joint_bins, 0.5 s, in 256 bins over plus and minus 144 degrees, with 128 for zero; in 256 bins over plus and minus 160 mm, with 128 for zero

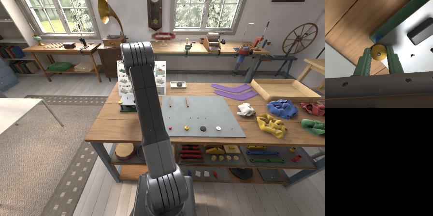R joints -21 51 66 0 63 -125, 645 152 89, -1 0 -100, 57 83 0, 27. Torso joints 430. Base. Head 3 41. Camera -84 5 679, 75 3 -66, 5 -100 0

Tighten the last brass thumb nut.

128 128 128 128 128 144 1 128 128 128 128 128 128
